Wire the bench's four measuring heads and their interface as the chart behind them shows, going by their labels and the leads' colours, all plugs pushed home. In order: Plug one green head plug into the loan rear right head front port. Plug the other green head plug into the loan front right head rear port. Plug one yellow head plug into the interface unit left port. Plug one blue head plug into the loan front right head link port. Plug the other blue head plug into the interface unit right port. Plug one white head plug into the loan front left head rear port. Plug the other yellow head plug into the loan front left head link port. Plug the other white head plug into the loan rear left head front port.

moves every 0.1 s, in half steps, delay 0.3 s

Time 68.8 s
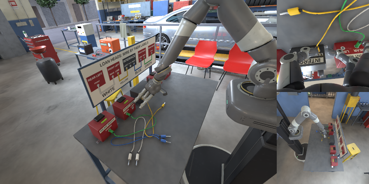C535 R506643428466592520429489430025t500475658i530625656m500523660r470621660e581495411

R514494438469552520500e526510537
R514498438467556514500r500503497e518512534
R512498438467556509500
R511500441467556509500
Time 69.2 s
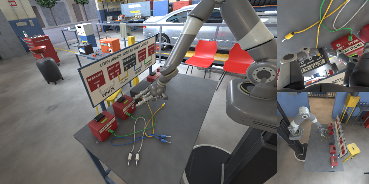C535 R508640418461590518415472456025t500475658i530625657m500523660r470621660e588494417

R512502443467558508500
R512502443467558508500
R514502442468556505500
R513504440469556502500
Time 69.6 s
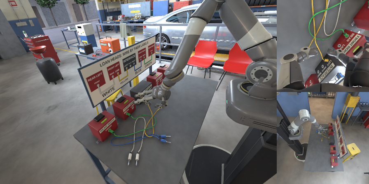C535 R511639404459590513409458504025t500475658i530625657m500523660r470624657e591497424

R511506441471556497500
R507508442474556488500
R508512444479556478500
R509518442485556469500
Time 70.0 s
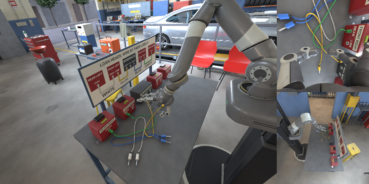C535 R514639389460591509428463558025t500475658i530625657m500523660r470625657e590503430

R508524438489556468500
R507532436493554468500
R507540442498548471500
R507544455501536478500e437554471
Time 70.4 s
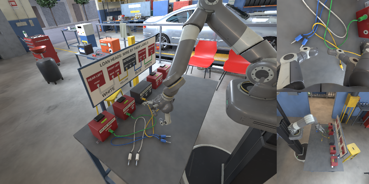C535 R517642377478597508458483589025t500475658i530625657m500523660r470625657e580510428

R505538471500522489500e460540482
R504520488501510497500e482520491
hold
hold
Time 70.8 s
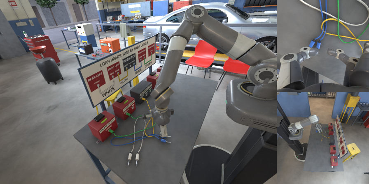C535 R519651364502600509491491599025t500475658i530625657m500523660r470625657e564521421

hold
hold
R517510500
R536524500497498499500
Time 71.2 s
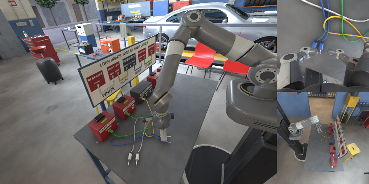C535 R520653362504599510495491599025t500475658i530625657m500523660r470625657e561524420

R544532499
R544534499500498500500
R534536499
R521536499500498500500
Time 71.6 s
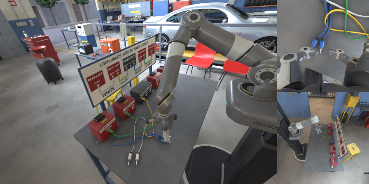C535 R524656362504600509494491599025t500475658i530625657m500523660r470625657e561525421

R509530501
R503520501
R492510501
R484508502t500500501
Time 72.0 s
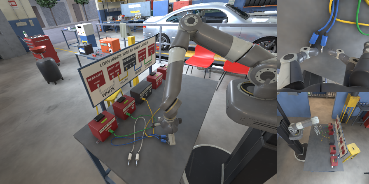C535 R531665362504600509493492599025t500475658i530625657m500523660r470625657e560528421

R475508502e491514499
R475508502t500499502
R478508504
R476508504
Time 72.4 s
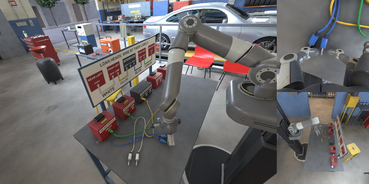C535 R529666362504600508492493599024t500476657i530625657m500523660r470625657e559529422

R476508504t500499502
R476508504t500499503
R476510504
R478510504
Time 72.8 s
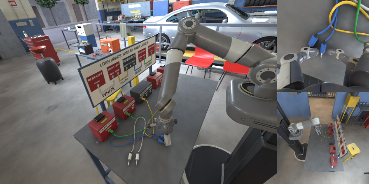C535 R525666362504600507492493599024t500476657i530625657m500523660r470625657e558531422

R487512505
R497514503
Rt500498502
hold
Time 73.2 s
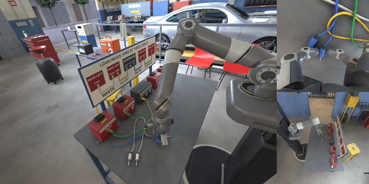C535 R521665363504600507492494599024t500476658i530625657m500523660r470625657e558532421

hold
R492510501
R484506502
R475506502
R473506501
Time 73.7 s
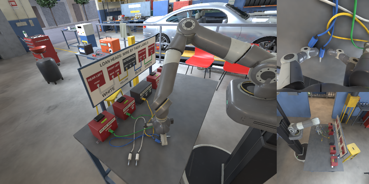C535 R520665363504600506493494600024t500476658i530625657m500523660r470625657e558532422

R475506502t500499501
R479506501
R487498500
R496488501t500499500
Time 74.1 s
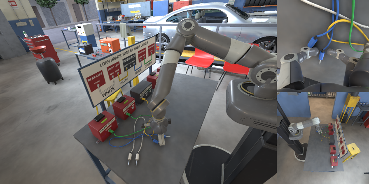C535 R517665363504600507492493599025t500475659i530625657m500523660r470625657e556533420

R511486500
R525490500t500501499
R530498500e508498512
R528506501t500501499e506502511
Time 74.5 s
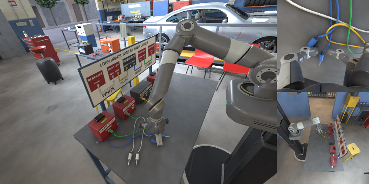C535 R514664363504600508493492599026t500474659i530625657m500523660r470625657e556532419

R517514500
R504518501
R500518500
R500512500
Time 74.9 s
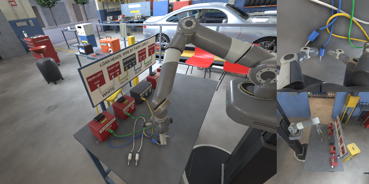C535 R520664363504600509493492599025t500475658i530625657m500523660r470625657e558531420

hold
R501506502
hold
Rt500499502
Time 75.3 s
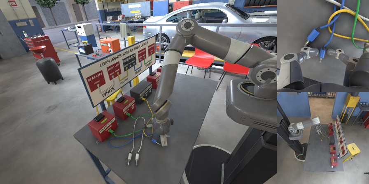C535 R520666363504600509493492599024t500476657i530625657m500523660r470625657e556532420

Rt500502502m500496500
R501504502t500503501m500495500
Rt500503501m500495500
R501504502t500503501m500495500
R501502502m500495500
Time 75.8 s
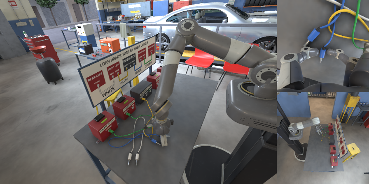C535 R520666362504600508493492599021t500477657i530625657m500521660r470625657e557533420

Rt500503501m500495500
Rt500498501m500499500
R501504502500500500500t500502499i500497503m500494497r500497502
Rt500506496i500494505m500488492r500493506
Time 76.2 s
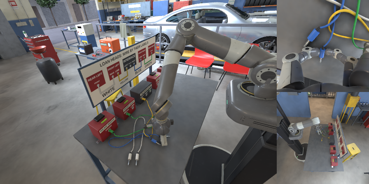C535 R520666363504600508493492599013t500480657i530625657m500516660r470625657e557532420

Rt500510495i500493506m500483490r500493506
Ri500492506m500485491r500492506
Rt500510496i500492506m500485492r500492506
Ri500492506m500484492r500492506
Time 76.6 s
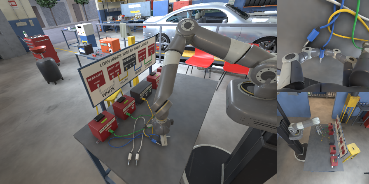C535 R521667363504600508493492599010t500480656i530621660m500513659r470620660e557532420

Rt500510496i500492505r500492505
Ri500492505r500492505
R500500500t500511495i500492505m500483491r500492505
R500490500i500492505r500492505
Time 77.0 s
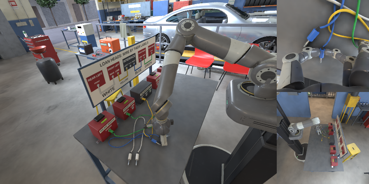C535 R521667363504600508493492599009t500481656i530612667m500513659r470611667e557533420

R503478501i500492505r500492504
R512462504500496500500t500511495i500492504
R524452507501492502500
R538452510500482506500i500496502m500482490r500497501
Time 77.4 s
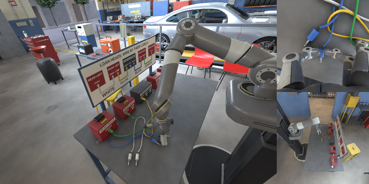C535 R520666363504600509493492599008t500481657i530605671m500513659r470603673e557532420

R550456514500470511500i500496501e553446524
R549462519498466513500
R545468524500466513500
R538474529502466512500
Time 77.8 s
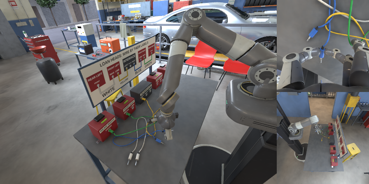C535 R527655365499600509482491598008t500481657i530597675m500513660r470596676e563522422

R532476531504466511500
R525478536503466509500
R520482539505466507500
R517484541507464502500
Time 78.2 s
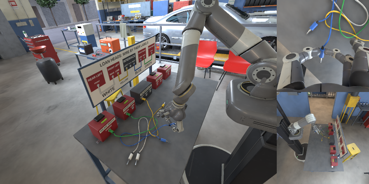C535 R536648370487599508458487590008t500481657i530594676m500513660r470595676e576511426

R513486542508466497500
R506488542508466497500
R500488542508464499500
R491488539509466501500
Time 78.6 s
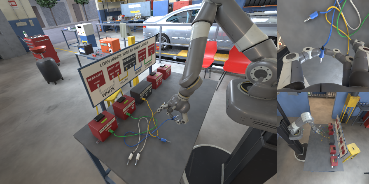C535 R540644379481598507435482574008t500481657i530594676m500513660r470595676e588502427

R485488535510466505500
R479490531511466507500e521490499
R474492528511466507500e513494500
R469492526510466505500
